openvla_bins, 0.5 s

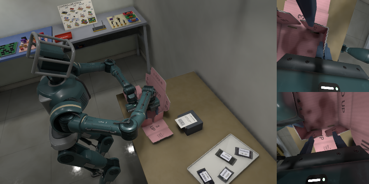R 85 146 1353, 13 73 67, 91 -36 21, 63. L 2 180 1402, 29 92 25, -91 35 -23, 3. Base. Camera 1113, -12 -73 -67

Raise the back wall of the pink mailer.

126 133 131 128 129 127 146 128 128 128 128 128 128 0 128 128 128
